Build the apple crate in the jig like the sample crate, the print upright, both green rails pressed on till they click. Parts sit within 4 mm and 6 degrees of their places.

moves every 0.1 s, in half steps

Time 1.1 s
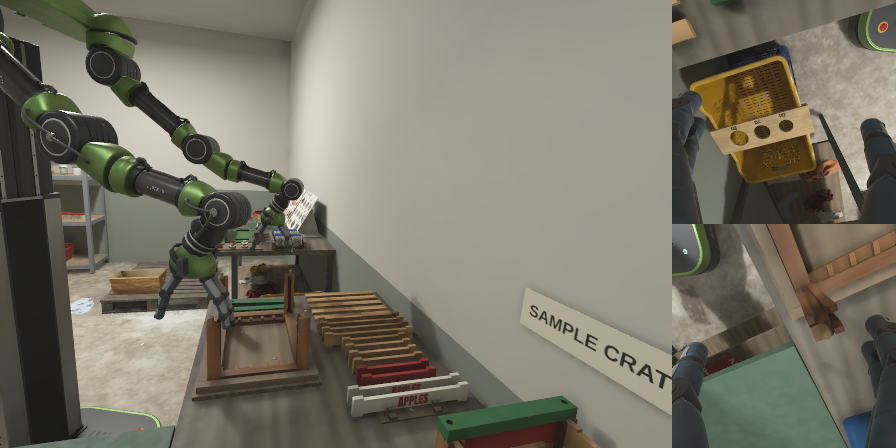C511 R431582409500600500599500490126t500425646i512574647m488574647e368496423 L445582548500600500401500510126t500575645i512426647m488426647e381496547

R495496502t500501500i500499500m500499500 L496496500t500499500i500501500m500501500
R494494499500496500500t500509500i500491500m500491500 L496494503500504500500t500491500i500509500m500509500
R493494492500492500500t500512500i500488500m500488500 L502488505501510498500t500488500i500512500m500512500
R495492488500488500500t500511500i500489500m500489500 L510482508501518498500t500489500i500511500m500511500
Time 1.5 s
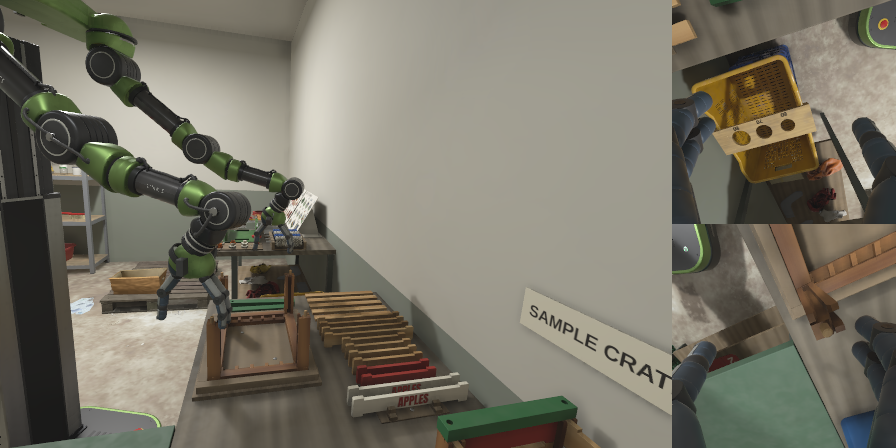C511 R431582408500600500600500493112t500435646i512564647m488564647e368496423 L446581549500600500401500514113t500566646i512436647m488436647e381496546

R497492485500484500500t500510499i500490499m500490499 L516474509502526496500t500489500i500511500m500511500
R499490486500484500500t500511500i500489500m500489500 L521468512502534496500t500489500i500511500m500511500
R499488486500482500500t500511500i500489500m500489500 L524462515502540496500t500489500i500511500m500511500
R501486487501482498500t500512500i500488500m500488500 L525458516502544496500t500489500i500511500m500511500
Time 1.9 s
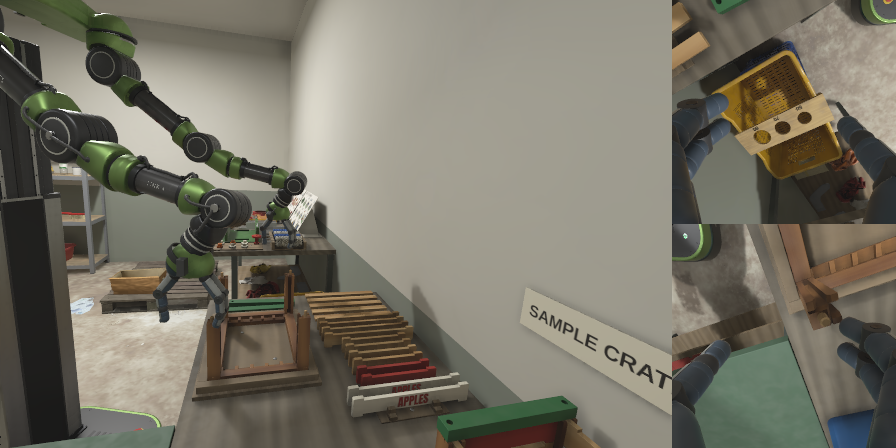C511 R431581405499600500600501503087t500447646i512551647m488551647e369496422 L450576551502600501406502533088t500553646i512448647m488448647e382495546

R502484488501482498500t500511500i500489500m500489500 L525454516502546496500t500489500i500511500m500511500
R505482487499480497500t500511500i500489500m500489500 L524452518502546496500t500489500i500511500m500511500
R508478486499478497500t500511500i500488500m500488500 L523450517502544496500t500489500i500511500m500511500
R513472484498470495500t500512500i500488500m500488500 L521446516504544497500t500489500i500512500m500512500
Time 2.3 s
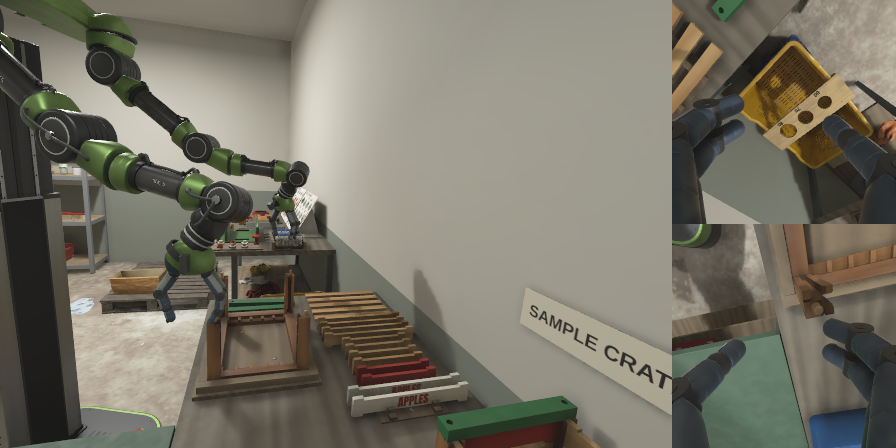C511 R433578403501600501599499513064t500459646i512540647m488540647e369496422 L454569553504600501417503555065t500542646i512459647m488459647e382495545

R519462483499464493500t500512500i500488500m500488500 L521442516505544496500t500488500i500512500m500512500
R522452480498458492500t500512500i500488500m500488500 L518434517505546496500t500488500i500512500m500512500
R525444480497456489500t500513500i500488500m500488500 L514428517505546496500t500487500i500513500m500513500
R526436482497454489500t500513500i500487500m500487500 L509424516506546497500t500487500i500513500m500513500
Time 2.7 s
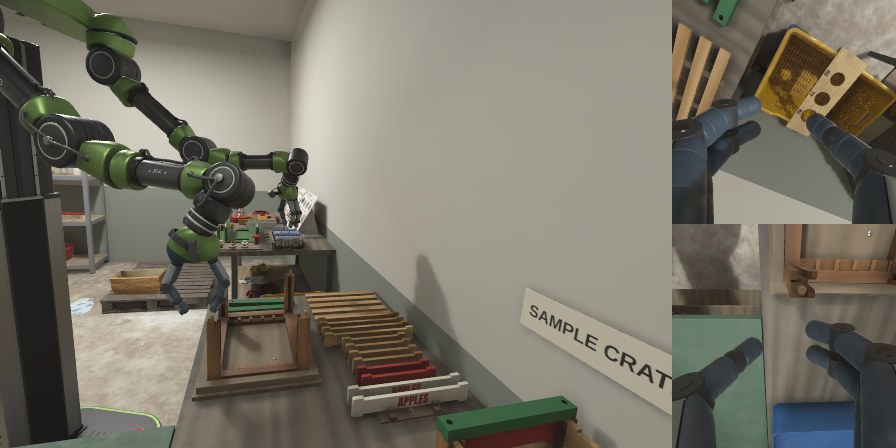C511 R437571400505600501593495536036t500473646i512526647m488526647e367498423 L458559556506600502435503576037t500528646i512473647m488473647e379498545

R524430486497452489500t500504499i500498499m500498499 L507418516506544497500t500494498i500505499m500505499
R523420488494452490500t500513496i500490497m500490497 L505416516506544497500t500481492i500515495m500515495
R519416490494452490500t500505500i500495500m500495500 L503412515506544497500t500495499i500504499m500504499
R518408492492454489500t500511496i500491498m500491498 L503410515506544497500t500483494i500514496m500514496
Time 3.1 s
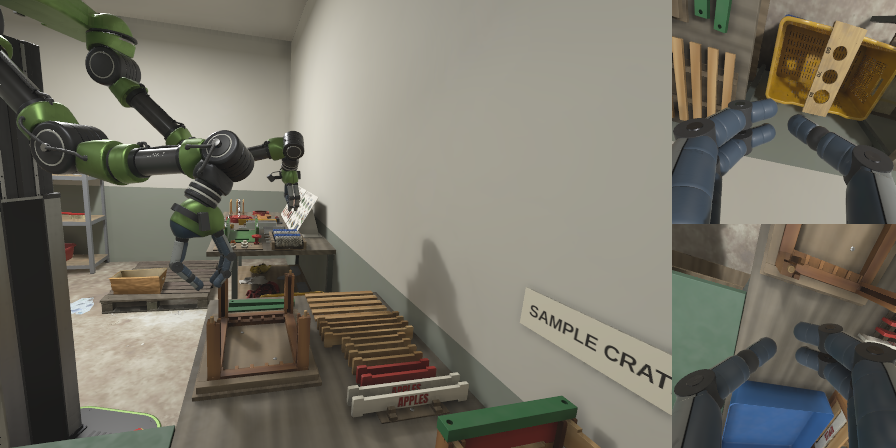C511 R442558397511599501579491561014t500485644i512517645m488517645e364501424 L460545559509600503457501590009t500512642i512486644m488486644e376501544

R516404493492454489500t500522489i500482493m500482493 L501410514506544497500t500506504i500497502m500497502
R514402492492454489500t500503499i500497499m500497499 L500410516508544498500t500494498i500506498m500506498
R512400491492454489500t500510496i500491497m500491497 L498408515508546498500t500510504i500494503m500494503
R511398492491454491500t500487507i500508504m500508504 L498408515508546498500
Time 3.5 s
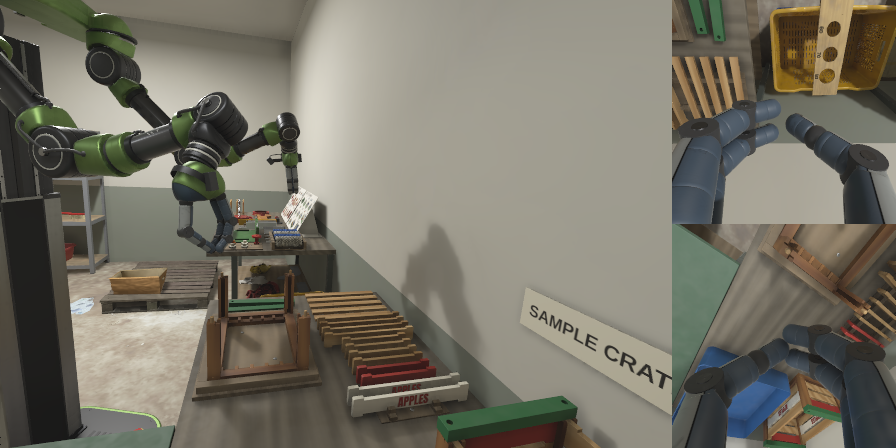C511 R446539396519598501555489583000t500496640i512507643m488507643e362503425 L461527562512599504486497599007t500512643i512488645m488488645e375502545

R510398494490454490500t500489505 L498408515508544498500
R510398494490454490500 L498414515508542498500
R508398493490454490500 L497420514506538497500i500499500m500499500
R508402493490456490500 L498432512506534497500
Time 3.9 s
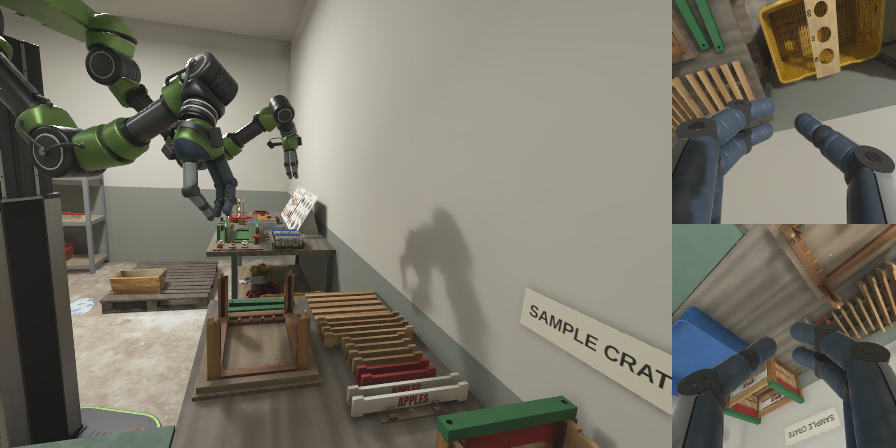C511 R448522395524597501529492595012t500485645i512514646m488514646e362503425 L461512564515599505511493599017t500518645i512484647m488484647e375502545

R507408495490458490500 L497446510505526498500
R505422496490466492500 L497464505504516500500
R505438496492472493500 L496482503503508499500
R502460496495482497500
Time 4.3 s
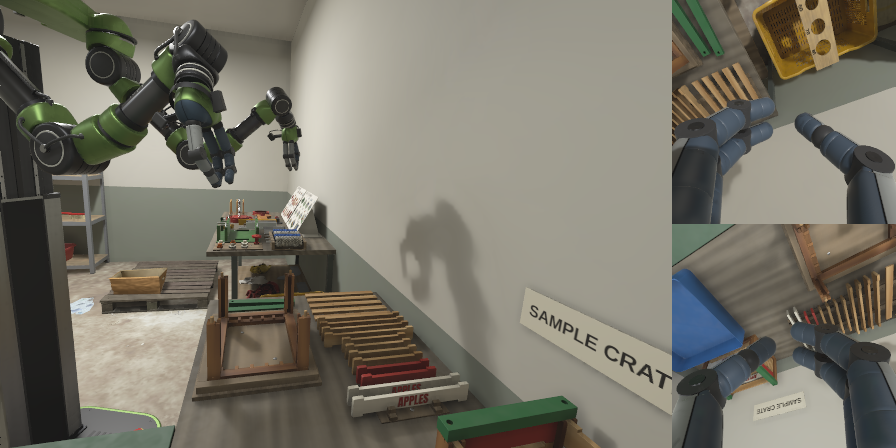C511 R450509394529596501509496600012t500485645i512514646m488514646e363502424 L461507565516599506521490597017t500518645i512484647m488484647e376501546

hold
R497492501
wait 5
R496498500 L496498500
hold
hold
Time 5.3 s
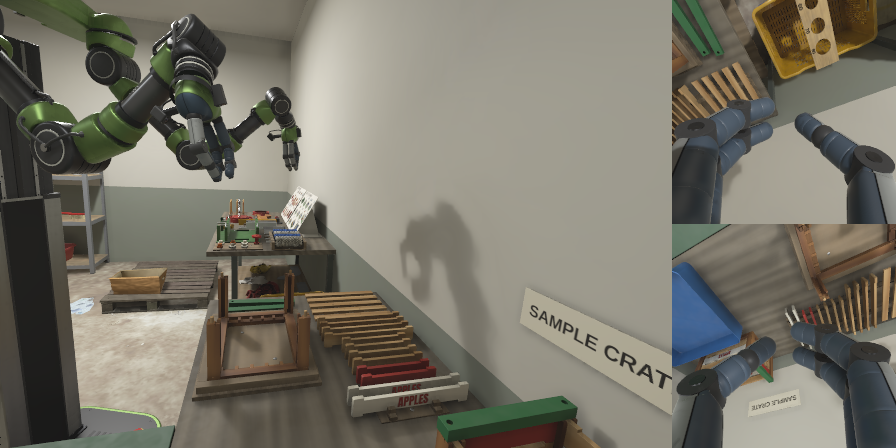C511 R450507394529596501507497600012t500485645i512514646m488514646e364501424 L461507565516599507521490597017t500518645i512484647m488484647e376502546

R495498502
hold
hold
B501499500
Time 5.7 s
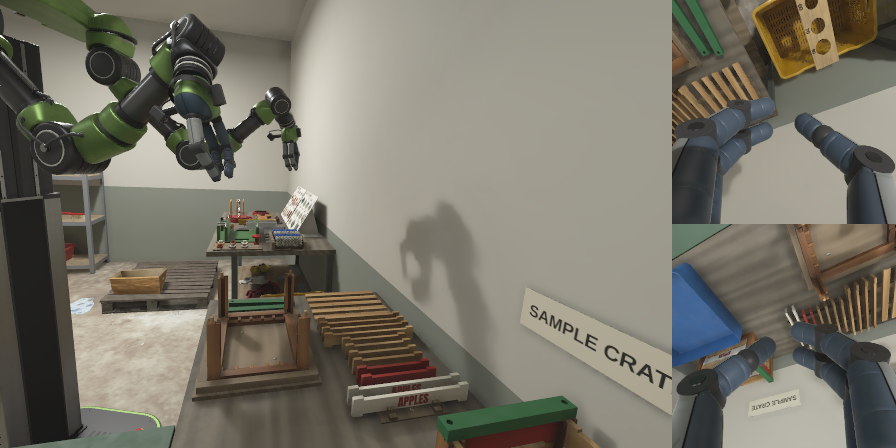C511 R449507394529596501507497600012t500485645i512514646m488514646e364501424 L461507565516599507521490597017t500518645i512484647m488484647e376502546

B504496503
B510489509
L499498497 B518481515
B526473521
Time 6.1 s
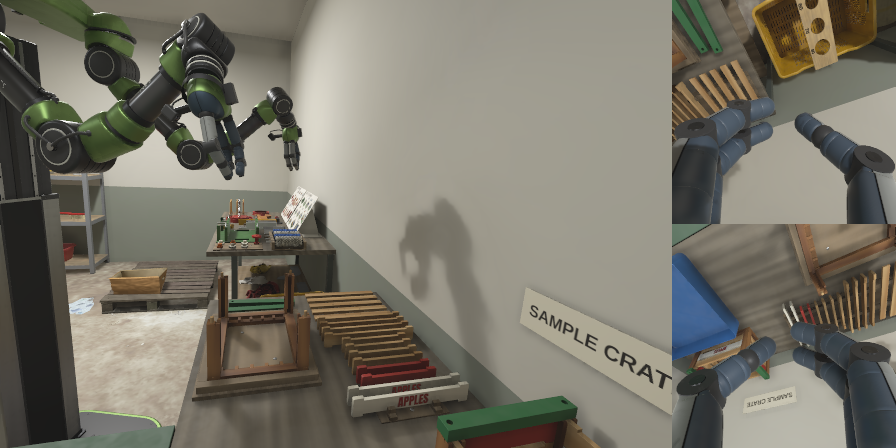C511 R456506394529596502504497600012t500485645i512514646m488514646e369501422 L462506566516598507518491598017t500518645i512484647m488484647e378501543

B533466526
B538460530
R501500494501500498500 B542457533
B545454536
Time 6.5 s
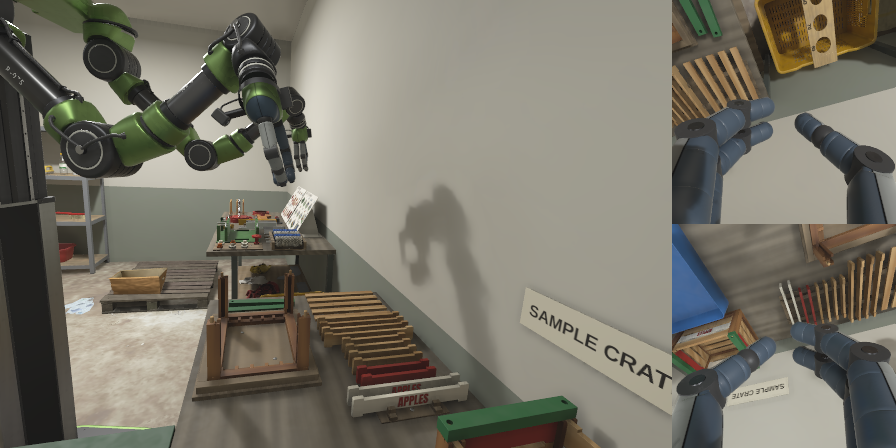C511 R477508391528596504496497600012t500485645i512514646m488514646e389501412 L470507562515599508510490599017t500518645i512484647m488484647e388501534

B548452538
B549451539
B549451539
B547452537
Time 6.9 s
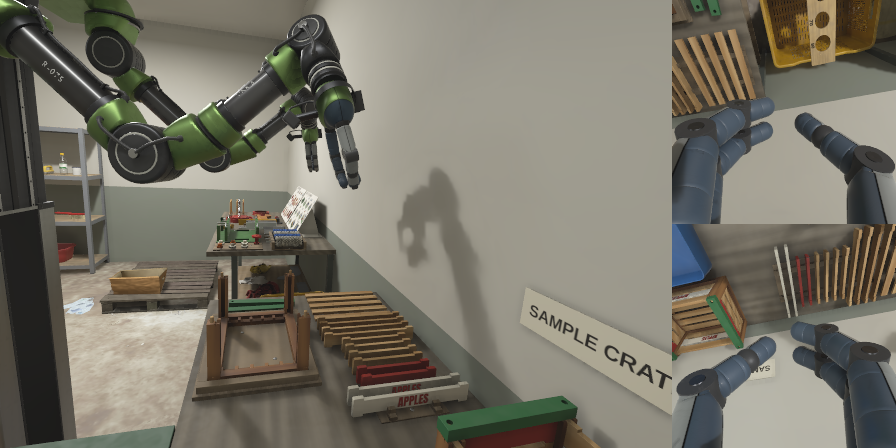C511 R510507392528596508483496599012t500485645i512514646m488514646e416502402 L481506561514599510497490599017t500518645i512484647m488484647e401502523

B544455535
B540459532
B535464528
L493498505498500499500 B529470523
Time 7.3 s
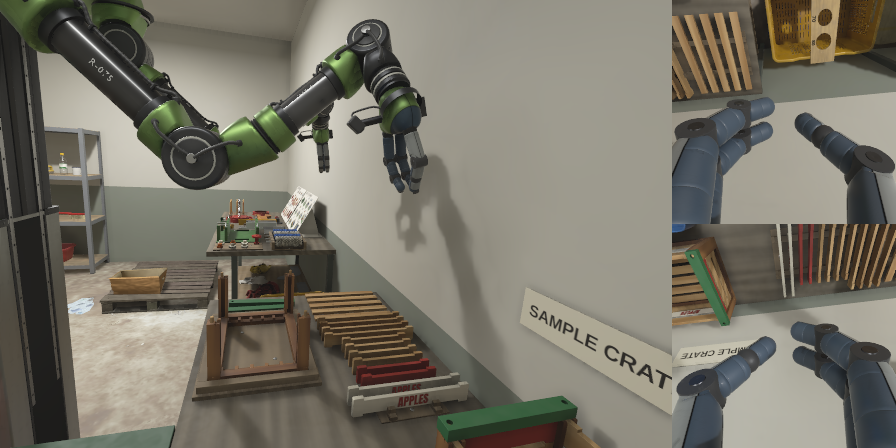C511 R534508394527596511474496597012t500485645i512514646m488514646e440502396 L489507560513599511489490599017t500518645i512484647m488484647e413502515

B522477518
L493498505 B515484513
B508492507
hold
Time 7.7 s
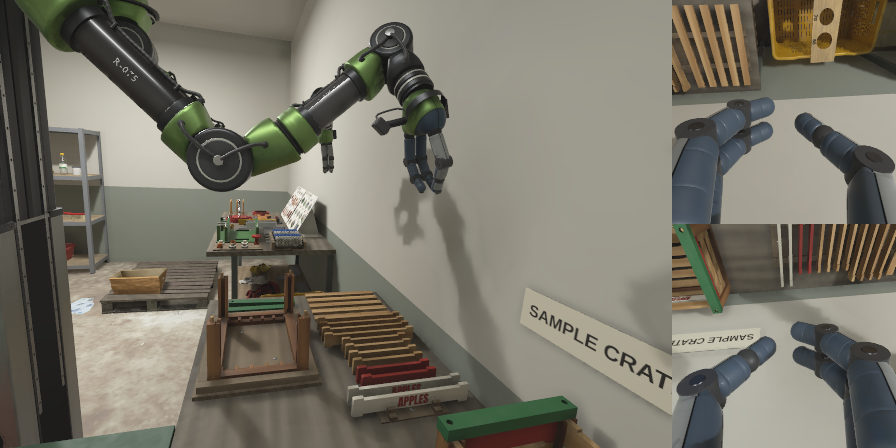C511 R541507396527596512471496596012t500485645i512514646m488514646e450502395 L492507560513599511485491598017t500518645i512484647m488484647e419502513

hold
hold
hold
hold
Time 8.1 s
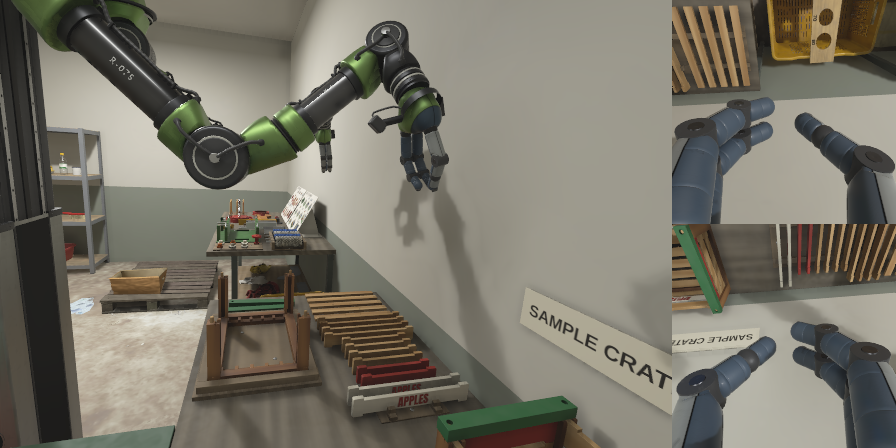C511 R540507397527596512471497596012t500485645i512514646m488514646e450502395 L491506561513599511485491599017t500518645i512484647m488484647e419502513

hold
hold
hold
hold
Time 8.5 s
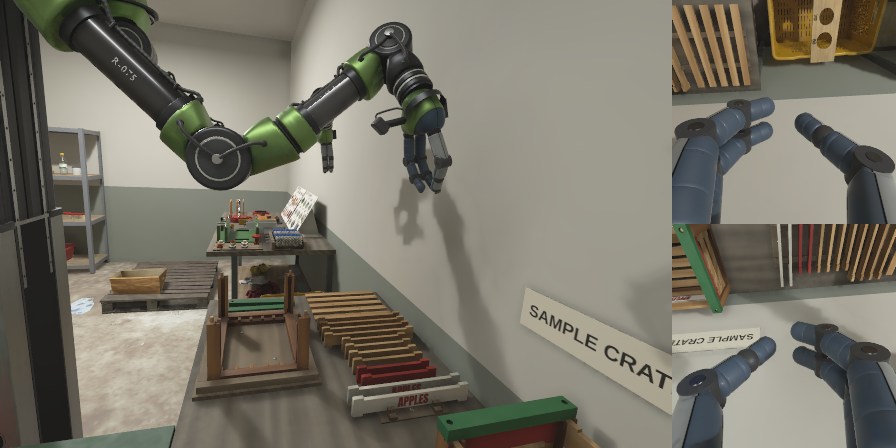C511 R541507396527596512471496596012t500485645i512514646m488514646e450502395 L492507561513599511485491599017t500518645i512484647m488484647e419501513

hold
hold
hold
hold
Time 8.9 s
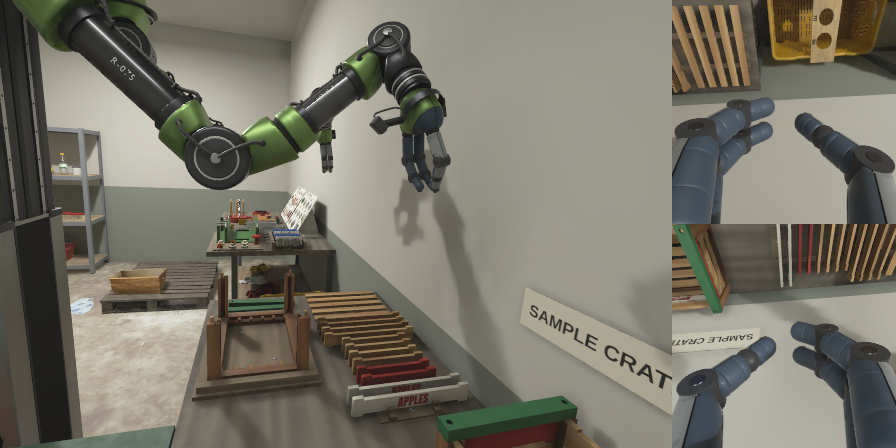C511 R541507396527596512471496596012t500485645i512514646m488514646e450502395 L491507561513599511485491599017t500518645i512484647m488484647e419501513

R498504499e502504501 L498504499e502504501
R496514498e502514501 L496514498e502514501
R496528500e502526501 L496528500e502526501
R496540500e502538501 L496540500e502538501
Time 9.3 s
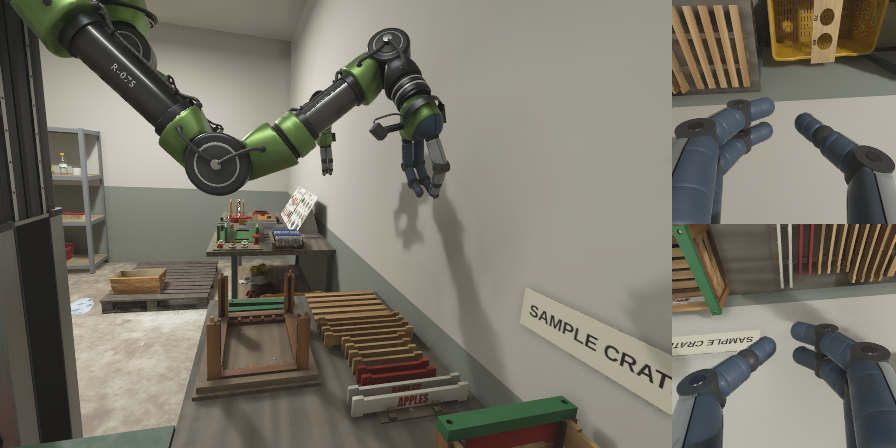C511 R541510396527596512471496596012t500485645i512514646m488514646e450504395 L491509561513599511485491599017t500518645i512484647m488484647e419504513

R497552501e502546501 L498552499e502546501
R498562499e500552500 L498562499e498552499
R498558499e500552500 L498558499e500552500
R498552499e502550501 L498552499e502550501
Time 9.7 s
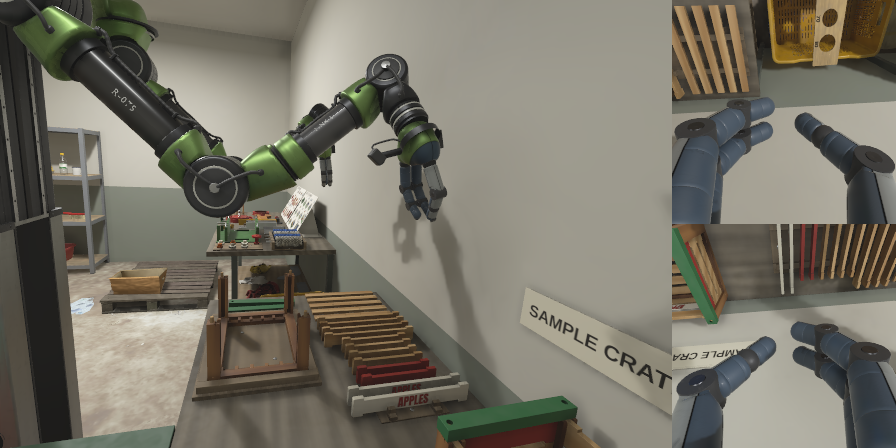C511 R541520396527596512471496596012t500485645i512514646m488514646e449513395 L491519561513599511485491599017t500518645i512484647m488484647e418513513

R498548499e504548500 L498548499e504548502
R498548499e504548502 L496548500e504548502
R496548498e504548500 L496548500e504548502
R496550498e502548501 L497550501e504548502
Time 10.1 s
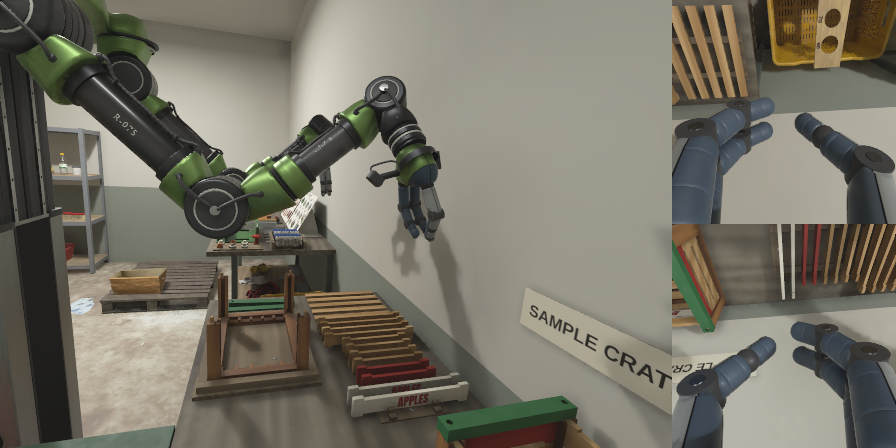C511 R541530396527596512471496596012t500485645i512514646m488514646e449522395 L491529561513599511485491599017t500518645i512484647m488484647e418522513

R497548501e504548502 L498548499e504546500
R497550501e502548501 L498550499e503548499
R497546501e504548502 L498546499e504548500
R496548498e504548500 L498548499e504550502
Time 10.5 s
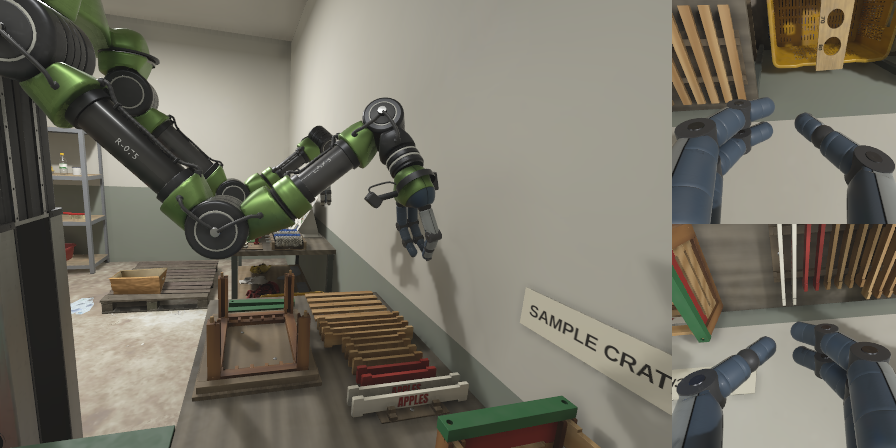C511 R541538396527596512471496596012t500485645i512514646m488514646e449531395 L491538561513599511485491599017t500518645i512484647m488484647e418531513

R498552499e503550499 L498552499e502550501
R498550499e503548499 L496550498e502550501
R498552499e502548501 L496552500e502550501
R498548499e504548502 L496546500e504548502
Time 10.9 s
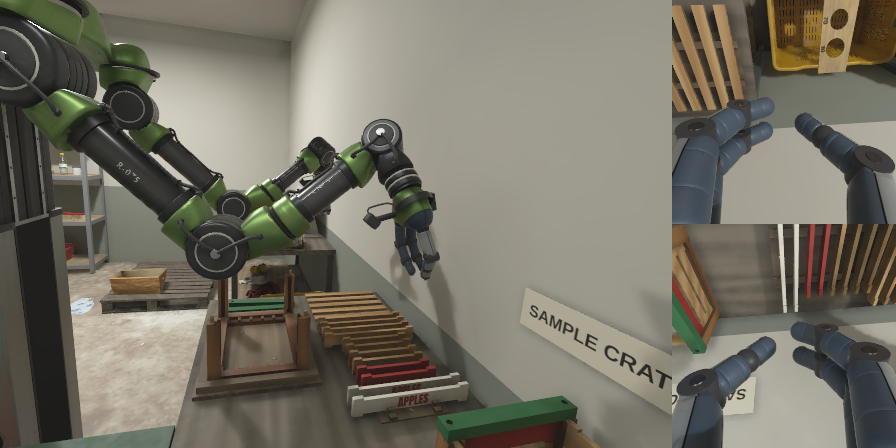C511 R541548396527596512471496596012t500485645i512514646m488514646e449540395 L491547561513599511485491599017t500518645i512484647m488484647e418540513

R496550498e502550501 L497550501e504550502
R497550501e502550501 L498550499e504550502
R497550501e502550501 L498552499e503550499
R497546501e504548500 L498546499e504548500
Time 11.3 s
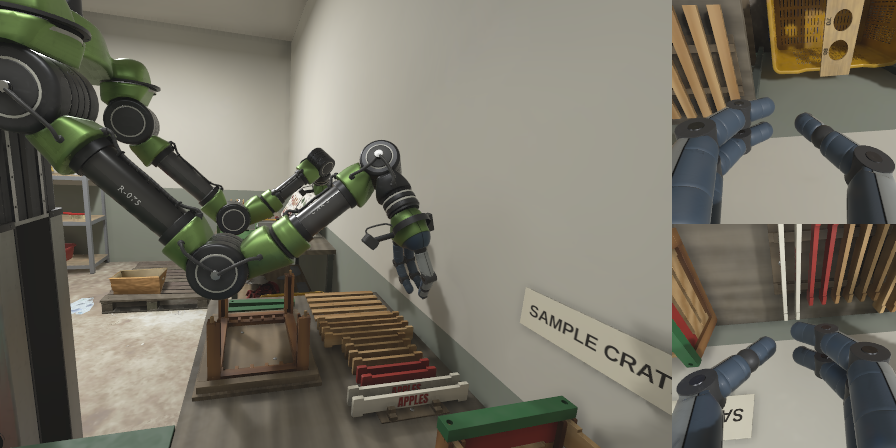C511 R541556396527596512471496596012t500485645i512514646m488514646e449549395 L491555561513599511485491599017t500518645i512484647m488484647e418549513

R498536499e508542502 L498536499e508542502
R496522498e506528501 L498522499e508528502
hold
hold
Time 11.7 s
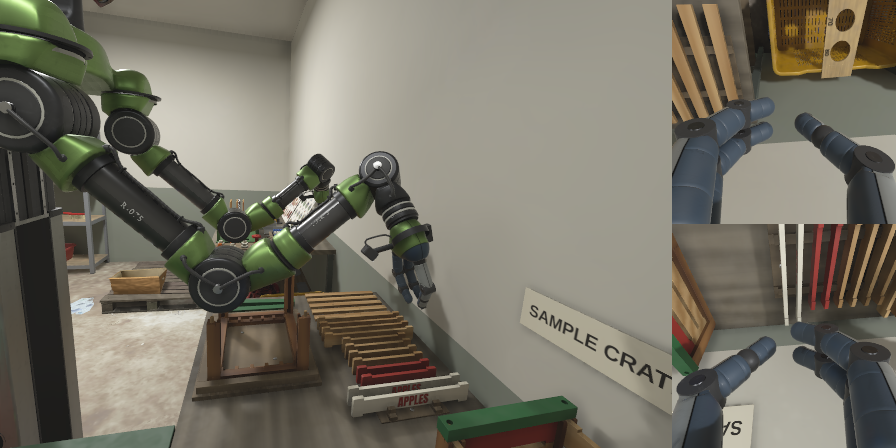C511 R541560396527596512471496596012t500485645i512514646m488514646e450555395 L491560561513599511485491599017t500518645i512484647m488484647e419555513

L496500500
hold
hold
hold
L505514491
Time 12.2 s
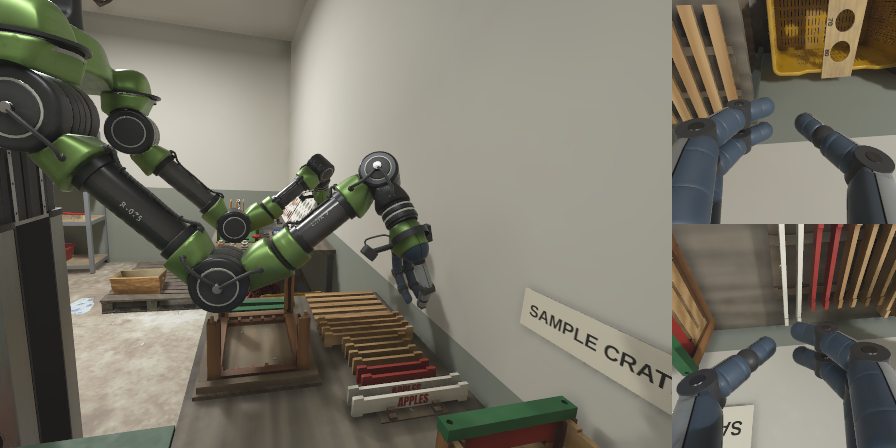C511 R541560396527596512471496596012t500485645i512514646m488514646e450555395 L491560561513599511485491599017t500518645i512484647m488484647e419555513

L511530483497498501500
L521552470495496504500
L527568463493496505500
L535586453492494507500
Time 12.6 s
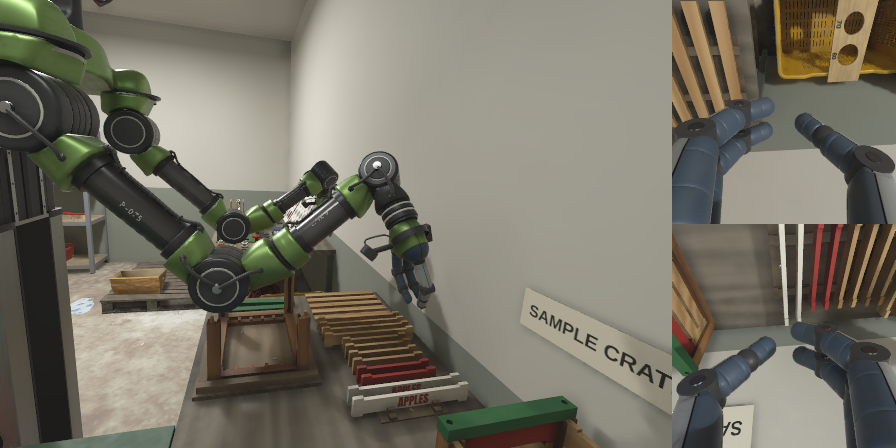C511 R540560396527596512471496596012t500485645i512514646m488514646e450555395 L495568557511599509484493598017t500518645i512484647m488484647e419555511

L540596449492494507500
L542602445492494507500
L543604444492494507500
L540606444492494507500
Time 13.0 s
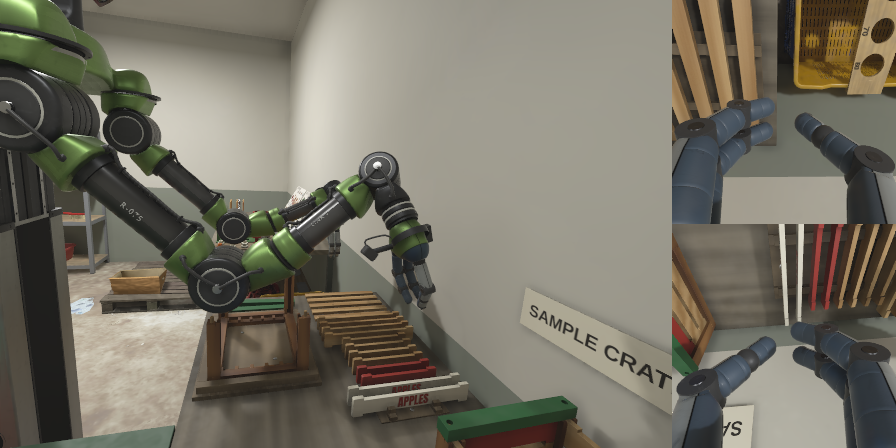C511 R541561396527596512471496596012t500485645i512514646m488514646e450555395 L502585548506600504480497598017t500518645i512484647m488484647e421554507

L537606445493494505500
L532600451493494505500
L525592459493494505500
L516574475494494503500
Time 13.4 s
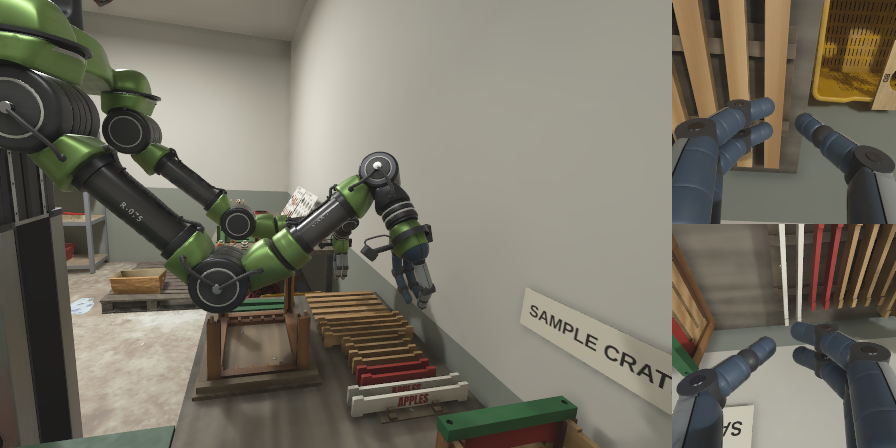C511 R541561396527596512471496596012t500485645i512514646m488514646e450555395 L508603539502600500477501597017t500518645i512484647m488484647e426549505

L506558485495496502500
L501534494
R497498501 L496514498
hold
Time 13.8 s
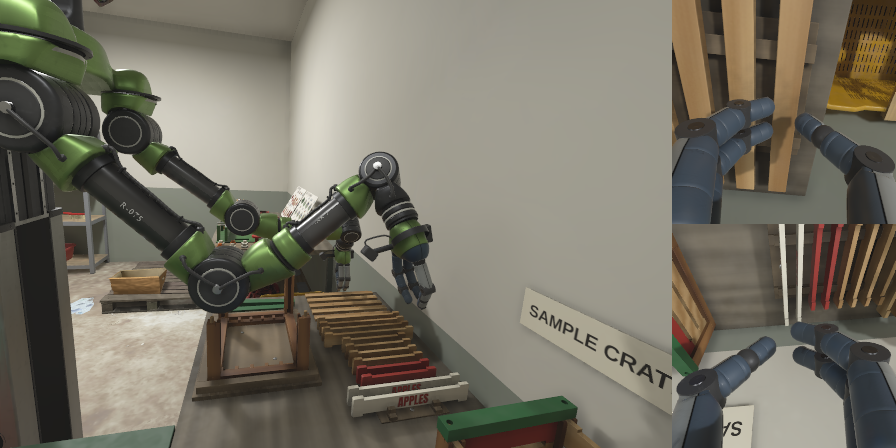C511 R541561396527596512471496596012t500485645i512514646m488514646e450555395 L510611537501600497475503597017t500518645i512484647m488484647e429547505

hold
L497498501
hold
hold
L496510500
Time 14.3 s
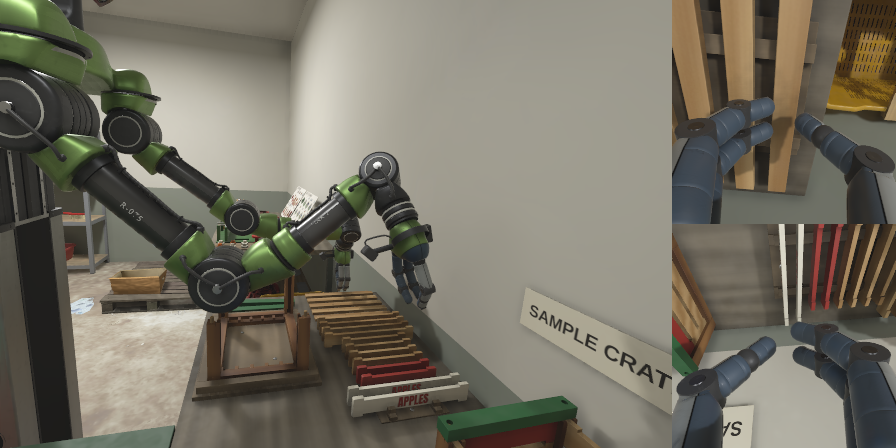C511 R541561396527596512471496596012t500485645i512514646m488514646e450555395 L510611537501600497475503597017t500518645i512484647m488484647e428547505

L496522500
L496524500
L497518501
L496508500500498500500
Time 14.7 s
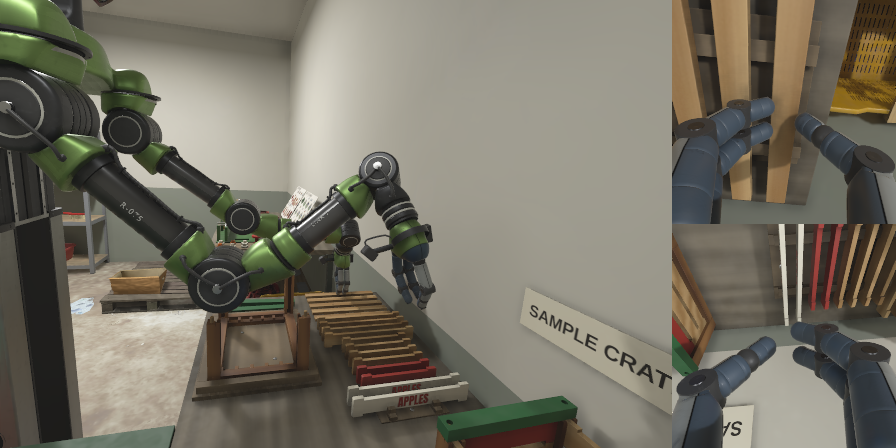C511 R541561396527596512471496596012t500485645i512514646m488514646e450555395 L510615537501600497475503597017t500518645i512484647m488484647e429546505

hold
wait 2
Lt500496500i500505500m500505500
hold
Lt500495500i500505500m500505500
